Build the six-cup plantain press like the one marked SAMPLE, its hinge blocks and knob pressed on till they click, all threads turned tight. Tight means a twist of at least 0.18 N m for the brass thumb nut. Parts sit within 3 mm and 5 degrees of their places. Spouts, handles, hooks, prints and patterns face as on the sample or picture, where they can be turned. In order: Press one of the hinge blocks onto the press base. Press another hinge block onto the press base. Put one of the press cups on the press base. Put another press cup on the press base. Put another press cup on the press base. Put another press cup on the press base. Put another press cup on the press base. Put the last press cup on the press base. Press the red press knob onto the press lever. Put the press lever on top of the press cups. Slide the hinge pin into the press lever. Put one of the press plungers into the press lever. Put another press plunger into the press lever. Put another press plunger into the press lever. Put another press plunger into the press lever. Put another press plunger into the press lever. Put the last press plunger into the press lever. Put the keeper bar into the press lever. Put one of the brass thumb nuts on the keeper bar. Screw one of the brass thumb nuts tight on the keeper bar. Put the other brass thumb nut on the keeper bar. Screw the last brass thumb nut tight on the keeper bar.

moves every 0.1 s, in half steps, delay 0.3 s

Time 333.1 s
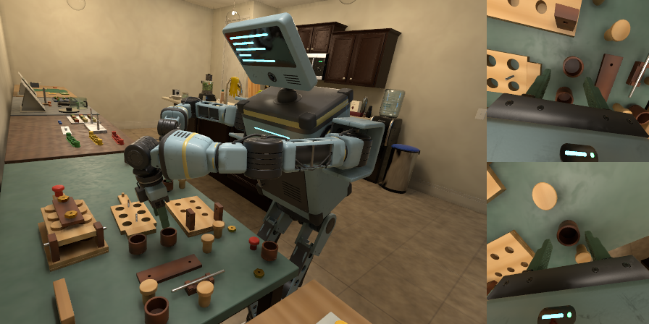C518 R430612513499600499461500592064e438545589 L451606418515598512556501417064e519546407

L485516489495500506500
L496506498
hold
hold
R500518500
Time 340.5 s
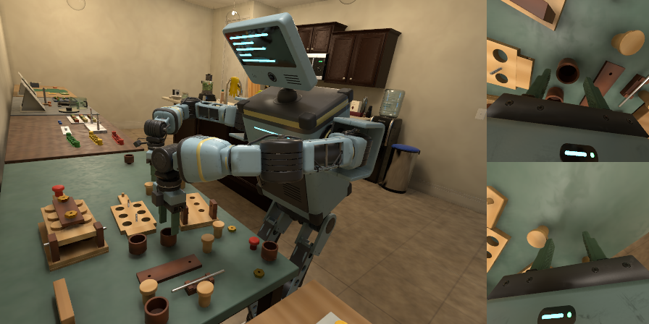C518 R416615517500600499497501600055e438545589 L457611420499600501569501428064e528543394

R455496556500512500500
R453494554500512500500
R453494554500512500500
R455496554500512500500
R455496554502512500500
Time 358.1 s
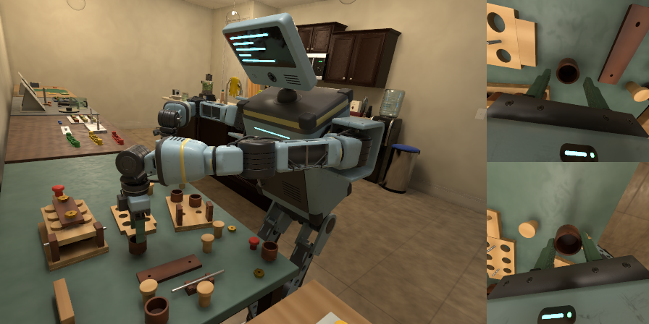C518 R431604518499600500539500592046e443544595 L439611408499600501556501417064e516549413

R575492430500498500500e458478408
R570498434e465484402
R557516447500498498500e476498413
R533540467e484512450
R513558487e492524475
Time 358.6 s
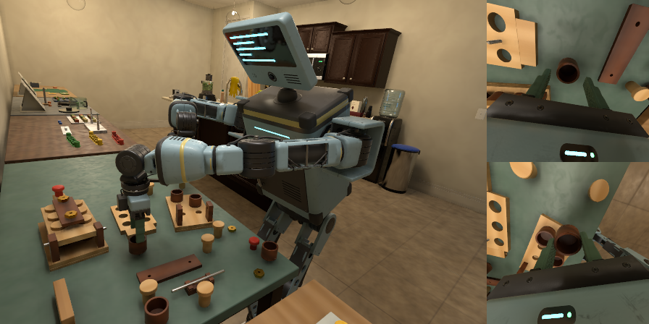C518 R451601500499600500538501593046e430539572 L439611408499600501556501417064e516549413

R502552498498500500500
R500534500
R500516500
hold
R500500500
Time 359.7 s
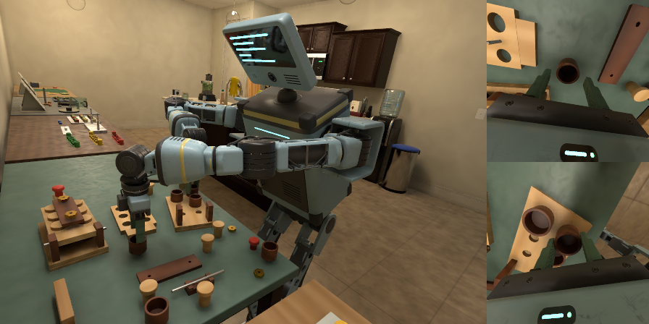C518 R462614491500600499536501593046e426544559 L439611408499600501556501417064e516549412

R500510500
R500510500
R500510500
R500508500
hold
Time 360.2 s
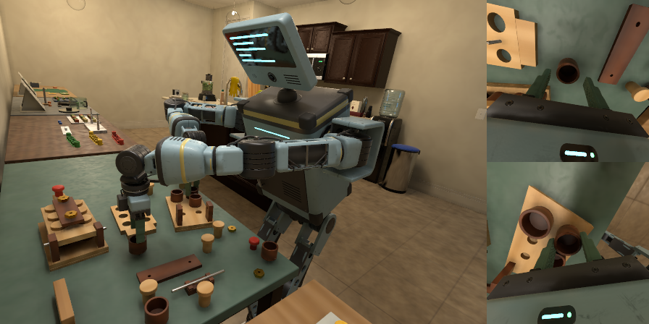C518 R462616490500600499536501593046e426546558 L439611408499600501556501417064e516549412

hold
R500502500500500500510
R500502500500500500509
hold
hold
hold
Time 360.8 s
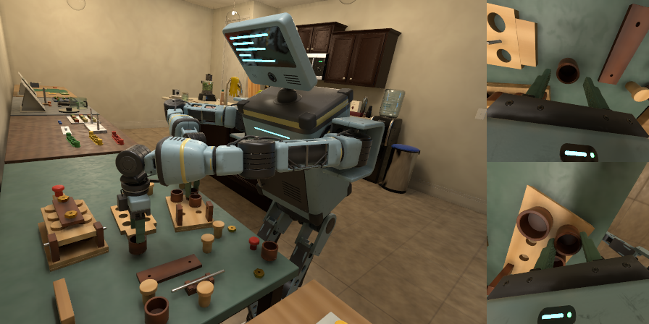C518 R462618490500600499536501593046e426546558 L439611408499600501556501417064e516549412

hold
R500478500 L514488501500496500500
R500456500 L530476501500492500500
R500448498 L550480500500488500500
R500450496 L564494502500484500500e551474424
R495456484500498500509 L576502503500480500500e557474425
R486464457e495474463 L588502506502476500500
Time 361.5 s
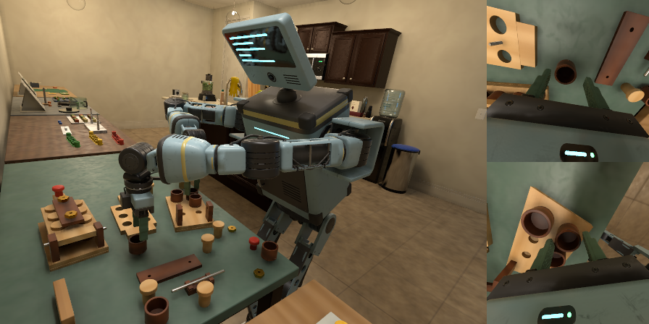C518 R462615491500600499536501593055e426544559 L441610409499600500557501418064e519546406

R480474430 L598504505502474498500
R476488411500498500500 L602504503500472498500
R472502405 L602506503500472498500
R471504401500498500500 L600502505500474500500
R471502401e508498412 L602502505500474500500
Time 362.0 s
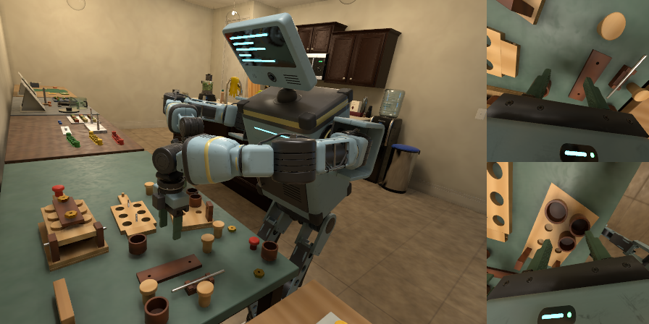C518 R459602481500600499535501594064e426538552 L464608410499600500573501432064e536540386

R471502401500498502500e511496417 L602504505502472498500
R471502401500496502500e515504417 L600504505502472498500
R473504401e522506416 L602504505500474498500
R471502401498498502500 L600502505500474500500
R471502401498498502500 L600502505500474500500
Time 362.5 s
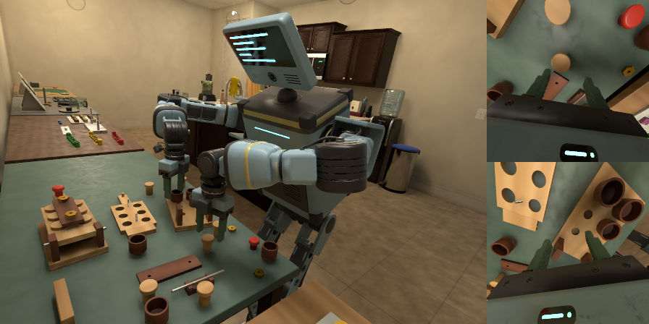C518 R453603457500600500534500594064e427538528 L489609412498600500587501450064e556537373

R471504401498496500500 L600504505500474498500
R471502399 L592502504500474498500
R472510405500498502500 L580504505500478498500e565502492
R477522422 L558508503500486498500e549502494
R481532444498498502500 L534508503500492500500e530504497
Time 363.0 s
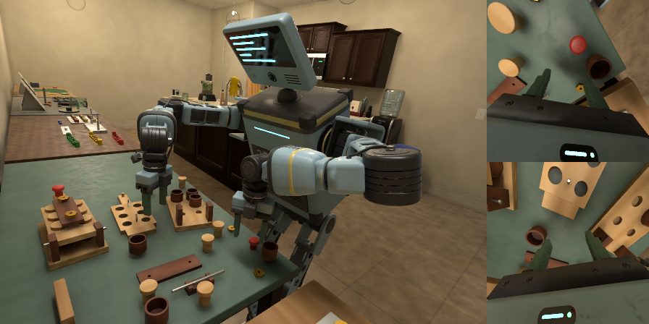C518 R445603427500600500531500595064e436541504 L519610414498600500597502476064e578537367

R488540473 L514504501
R495534491
R498520500 L500500500
L500500500
hold
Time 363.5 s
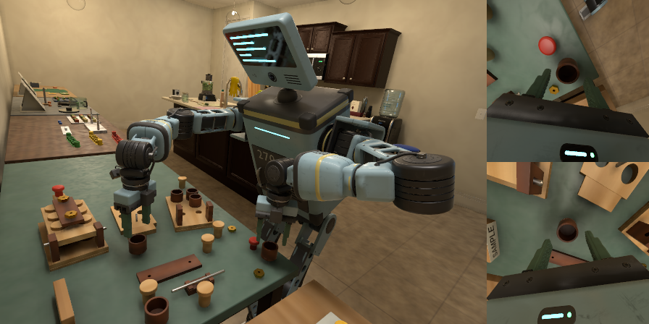C518 R440610409500600500529500596064e449547486 L533612415498600500599501489064e589538365

hold
R500518500
R502536500
R502542500
R500534500
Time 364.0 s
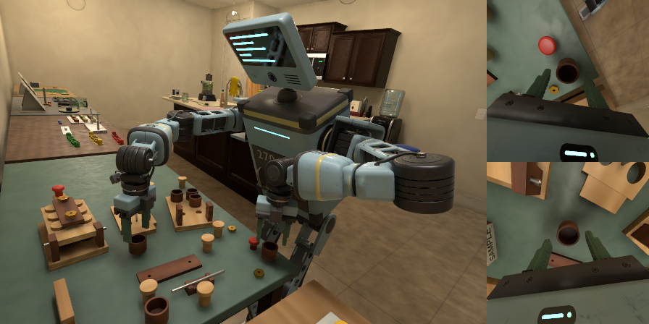C518 R440613409500600499529501596064e449548486 L533612415499600500599501489064e590538365

R500520502
R500506500
hold
R500500500500500500460
R500500500500500500460
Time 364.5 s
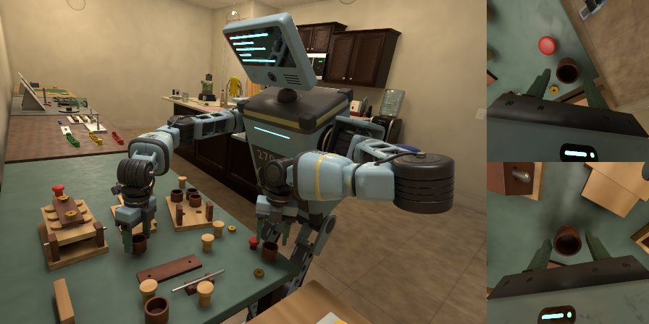C518 R440621409500600499529501596064e450553485 L533612415499600500599501489064e589538365

R500500500500500500460
R500500500500500500490
R500500500500500500490
R500500500500500500490
hold
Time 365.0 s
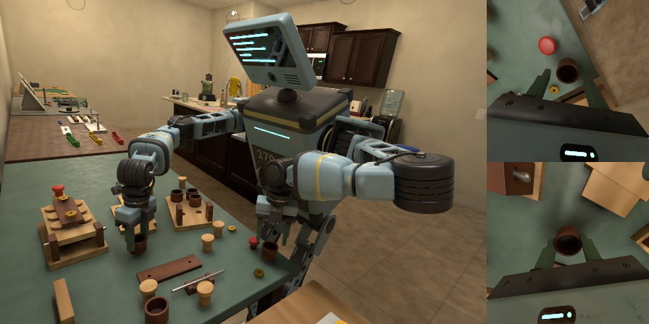C518 R440621409500600499529501596045e450553485 L533612415499600500599501489064e589538365

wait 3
R500478500
R500452500
R500436500
R502434504
R505434516
R507440533502502498500
R513460559
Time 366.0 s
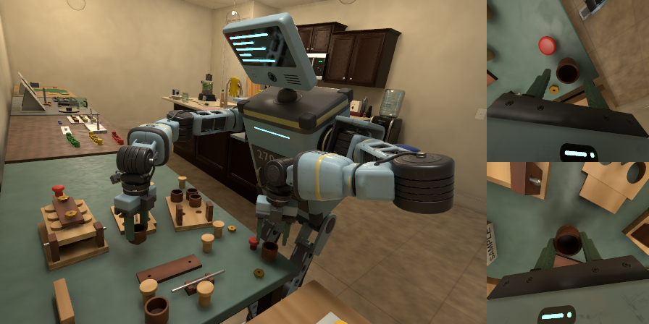C518 R440612409500600499529501596045e449548486 L533612415499600500599501489064e589538365

R519478584500502500500
R521486598500504500500e443476593
R525488605
R527488605502504498500
R525488605500504498500
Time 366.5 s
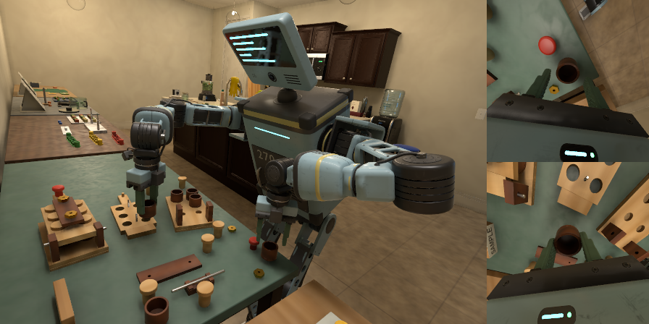C518 R443599424499600499531501595045e439540499 L533612415499600500599501489064e589538365

R525490607500504498500
R525490607
R523492602502504500500
R523498596e492494586
R518522572502502498500e496504562
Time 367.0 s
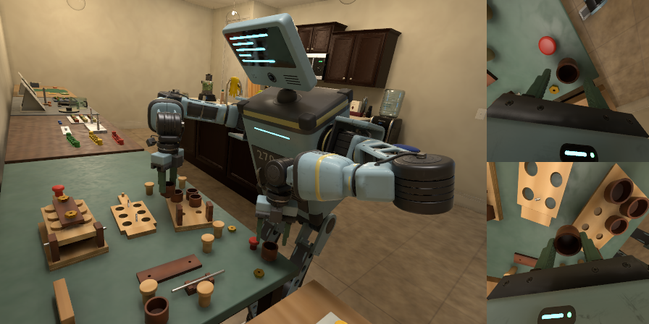C518 R450595453500600499534501594045e428536526 L533612415499600500599501489064e590538365

R509548539
R503566514
R502570504
R500560500
R500548500
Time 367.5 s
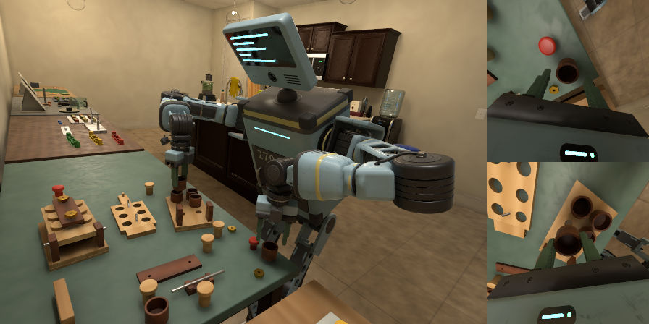C518 R454599472500600499536501593045e426537544 L533611415499600500599501489064e590538365

R500530500
hold
hold
hold
R500502500
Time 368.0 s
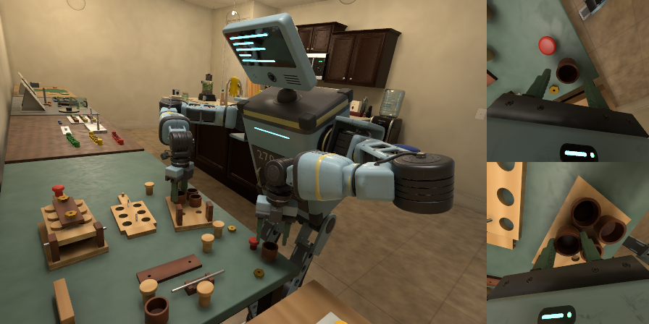C518 R454614472500600500536500593045e425544543 L533612415499600500599501489064e589538365

R500506498
R500510498
R500510500
R500510500
R500510500
R500510500
R500510500
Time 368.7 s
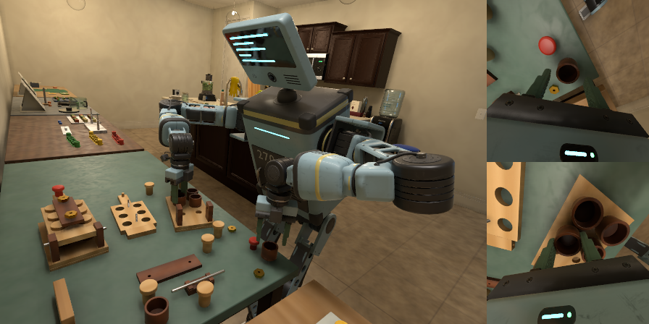C518 R454616472500600500536500593045e425545543 L533612415499600500599501489064e589538365

R500508500
hold
hold
R500502500500500500510
hold
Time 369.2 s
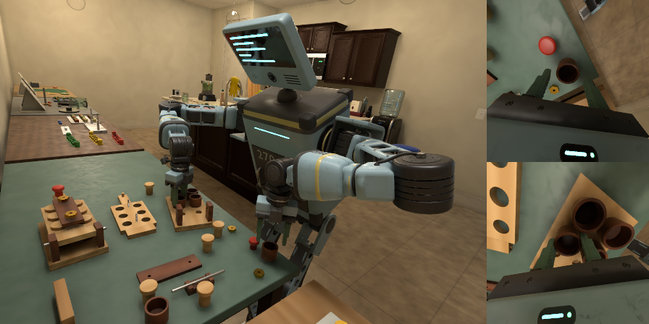C518 R454618472500600500536500593045e425547543 L533612415499600500599501489064e589538365

hold
hold
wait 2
R500476500e500482504 L500518500
R500452502e499470508 L500536500
R495440512e500468522 L500540502
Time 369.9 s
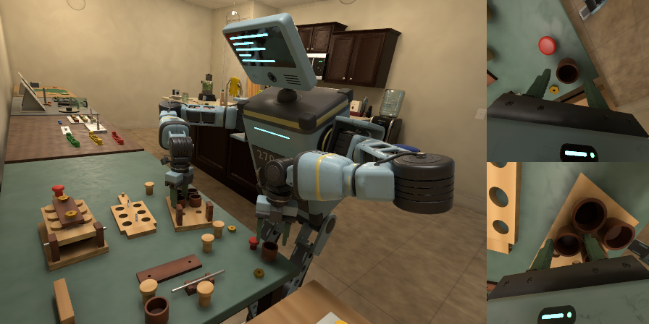C518 R454619472500600500536500593055e425547543 L533612415499600500599501489064e589538365

R487440529e503472538 L500534502500500498460
R475444554e506476571 L498518500500500500460
R465456577e511484597 L500506500500500500460
R460462591e520492608 L502502500500498500460
R460464593e528500611 L500502500500498500490
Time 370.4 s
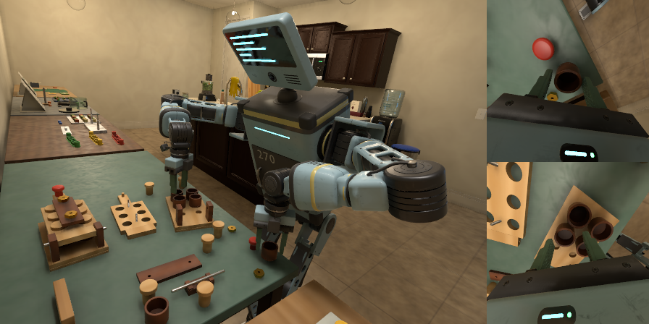C518 R452605476500600499536501593055e425540547 L533620415499600500599500489051e587542365

R460464593e537502604 L500502500500500500490
R460466593e543504600 L500502500500500500490
R460466589
R462470583
R470476564
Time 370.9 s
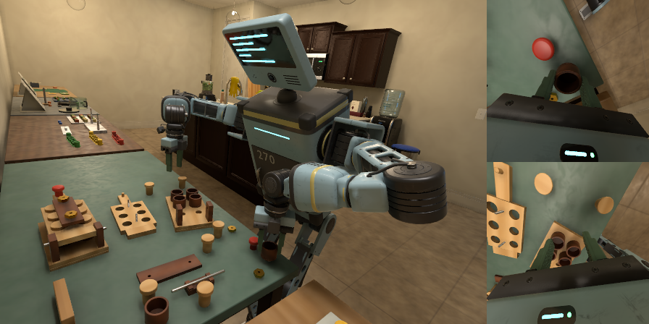C518 R440594501500600499536501593055e432539576 L533620415499600500599501489046e587543365

R480484542
R490492519
hold
hold
hold
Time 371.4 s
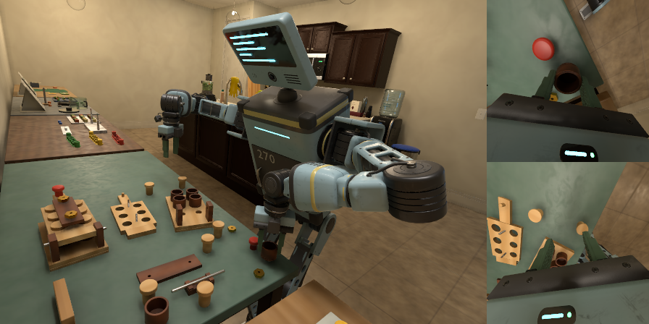C518 R432588519500600500536501593055e443541595 L533620415499600500599501489046e587543365

R500500500
L500488500
L502466500
L500446500
L498434502
L485436513500494500500
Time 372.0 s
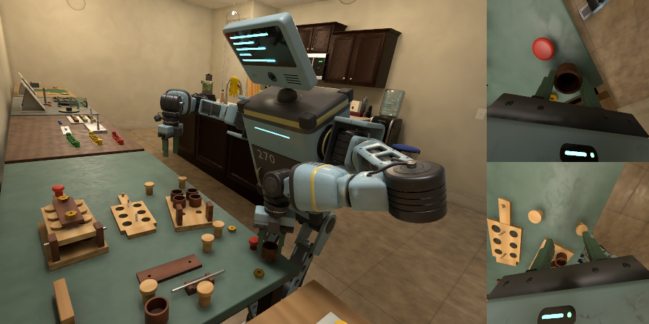C518 R432588519499600500536500593055e443541595 L533619415499600500599501489046e588542365

L467446529500486500500e451462508
L446462545502478498500e416462515
L428476560502468498500
L418482567500464500500
L419488571500464502500
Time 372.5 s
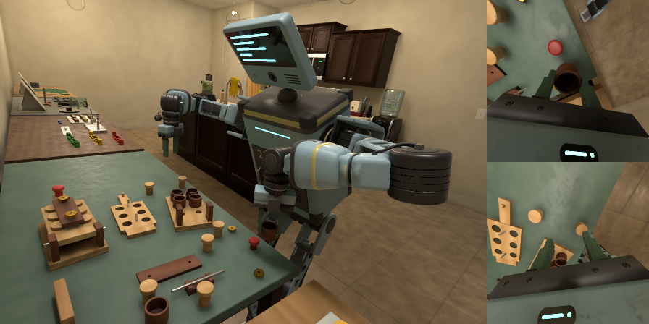C518 R432588519499600500536500593055e443541595 L530603418499600500600501495046e585533366

L419486571500464502500e395482549
L420486569500464502500
L418486569500464500500
L418486569502464500500
L418486569500464502500
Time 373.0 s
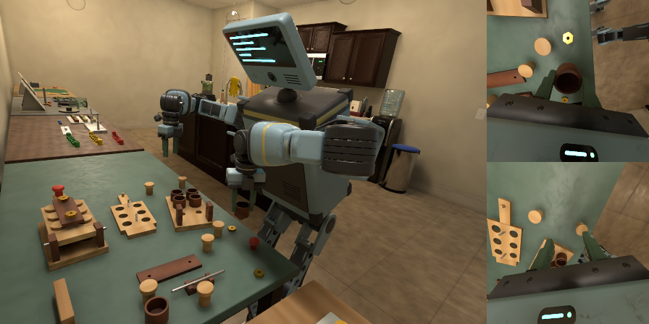C518 R432588519499600500536500593055e443541595 L510598434499600500597500523046e554528376

L420486569500464502500e429486576
L422488567500464502500
L424494563500466502500
L441514549500474500500
L467544527500486500500
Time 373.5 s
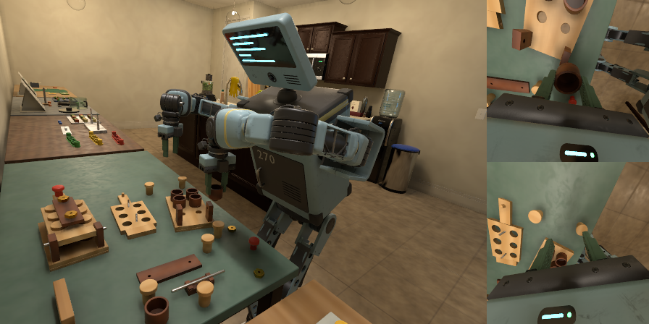C518 R432588519499600500536500593055e443542595 L485594455500600500581500558046e530525395

L487564509
L496568500502498502500
L500564498
L502554498
L500536500
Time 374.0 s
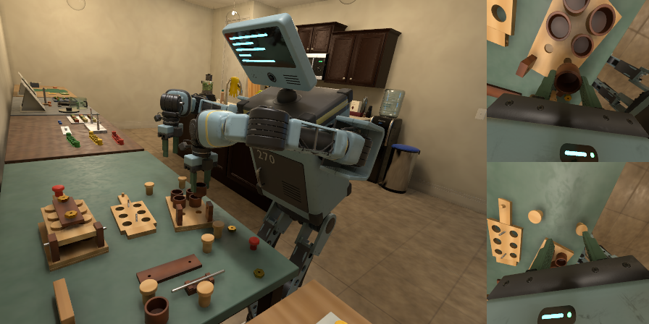C518 R432588519499600500536500593055e443542595 L472601466500600500568500573046e520530408

L500514500
hold
hold
L500502500
L500506500
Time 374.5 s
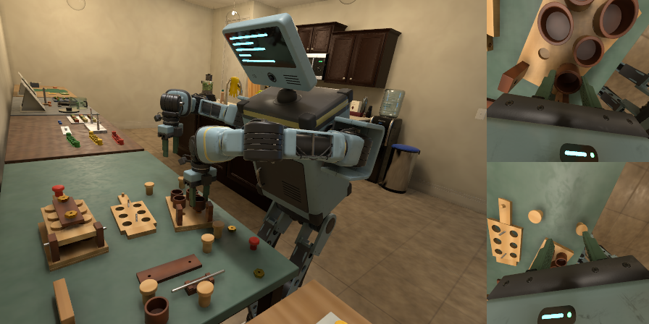C518 R432588519499600500536500593055e443542595 L472613466499600501568500574046e518537408

L500510500
L500510500
L500510500
L500510500
L500510500
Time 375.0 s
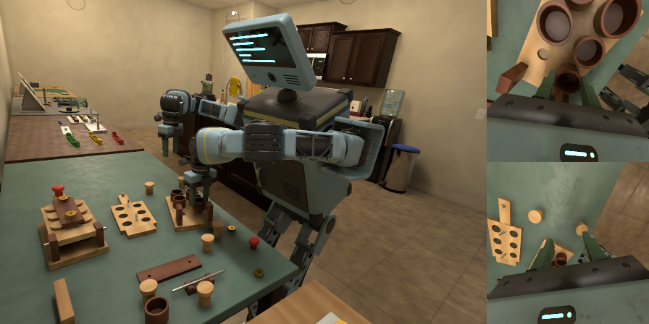C518 R432588519499600500536500593055e443542595 L472615466499600501568500574046e518538408

L500510500
L500508500
hold
hold
L500500500500502500510
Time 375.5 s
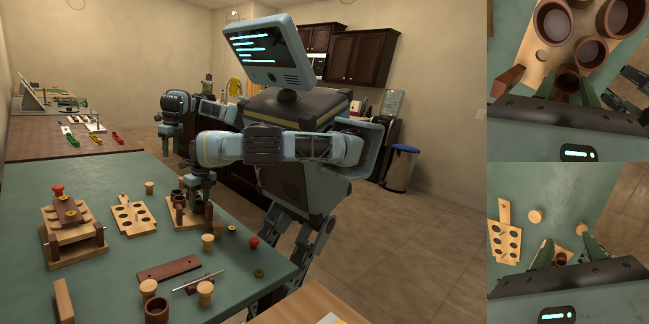C518 R432588519499600500536500593055e443542595 L472617465499600501568500574046e518539408

hold
L500500500500500500500
hold
hold
hold
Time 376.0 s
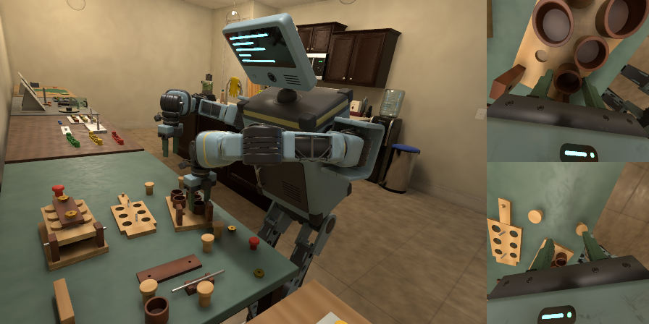C518 R432588519499600500536500593055e443542595 L472618465499600501568500573056e518540408

L500476500
L500452500
L500438496
L499436486500500500509
L498452456500498500500
L499474426e532478457
L497494403500496500500
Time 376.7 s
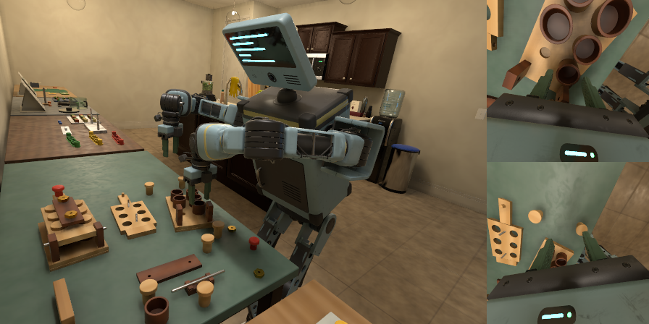C518 R432588519499600500536500593055e443542595 L472611465499600501568500573056e519535407

L495504395
L498510391500498498500
L498508389500496498500
L496508389500496500500
L496508391
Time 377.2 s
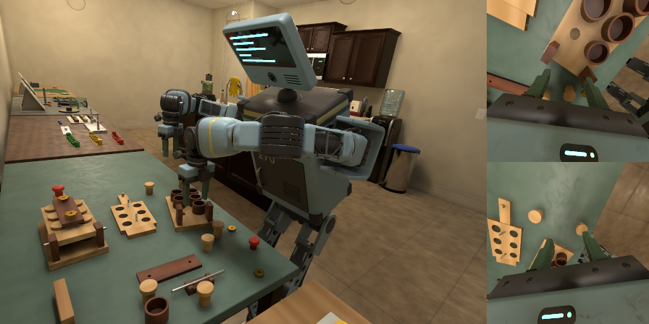C518 R432588519499600500536500593055e443542595 L472602448499600501566500575065e528531395

L496510391498496500500
L496510391
L496508391500496500500
L496508391
L496508391500496500500
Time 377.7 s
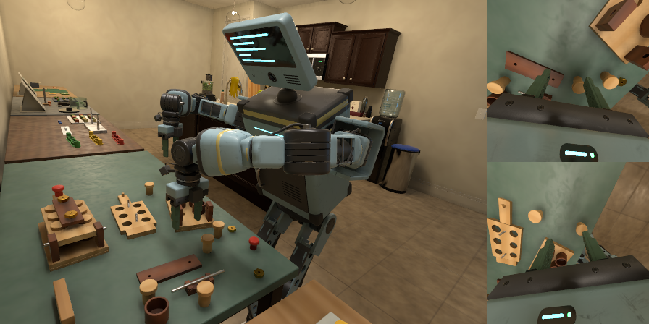C518 R432588519499600500536500593055e443542595 L471605414499600501564500577065e540534383

L496508391
L496506391498496502500
L496508393
L495508395500498500500
L495510403500498500500
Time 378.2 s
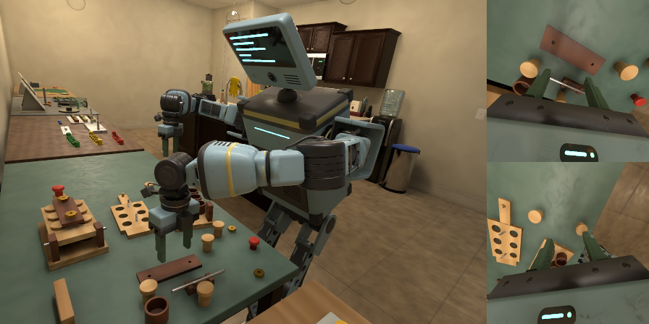C518 R432588519499600500536500593055e443542595 L470607384499600501562500579065e546539379

L496516429498498500500
L498518458498498500500
L498512482
hold
hold
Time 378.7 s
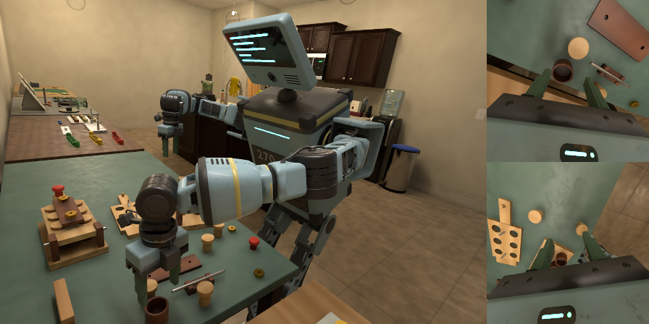C518 R432588519499600500536500593055e443541595 L470610357499600501560500580065e543545380

hold
L500518502
L500534504
L500540504
L500532500
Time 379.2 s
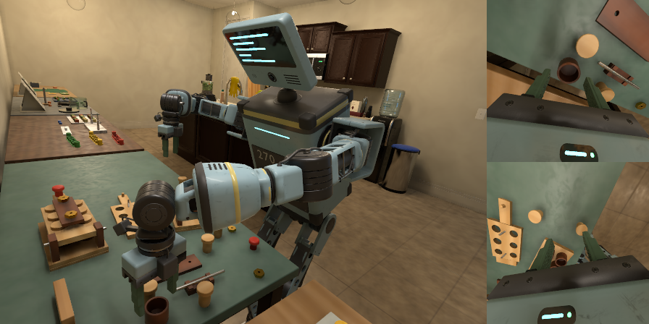C518 R432588519499600500536500593055e443541595 L470611355499600500559500581065e542546381

L500520500
hold
hold
L500500500500500502460
L500500500500500502460
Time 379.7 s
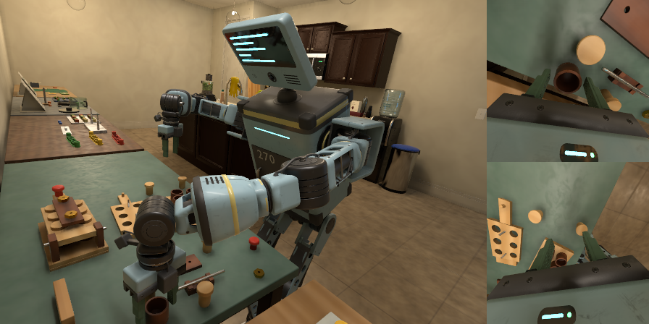C518 R432588519499600500536500593055e443542595 L470620355499600500559500581065e541550382

L500500498500500500460
L500500500500500500460
L500500502500500500490
L500500500500500500490
L500500500500500500490
